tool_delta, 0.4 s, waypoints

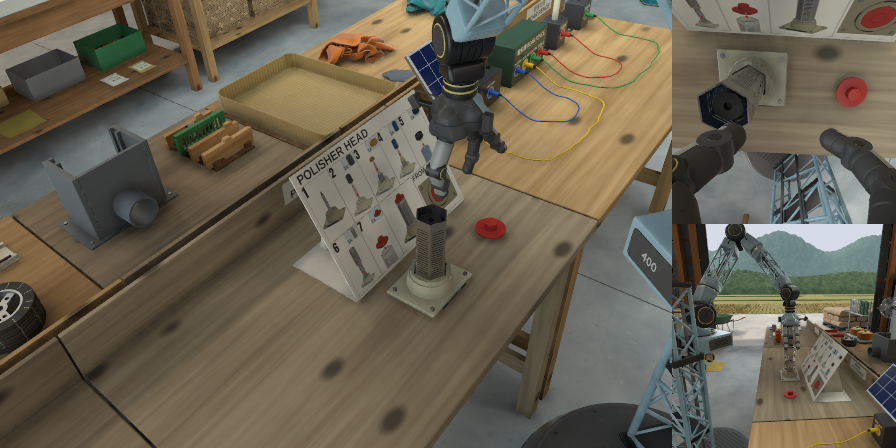R 170 677 922, 0 100 0, 65 0 76, 69, tips 0 -48 176, 30 124 157, 0 44 178, -30 120 161. Base. Camera 927, -6 64 76, 100 9 0

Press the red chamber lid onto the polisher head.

R492590542500500500474t500511499i500499501m500487499r500503497 B500500500
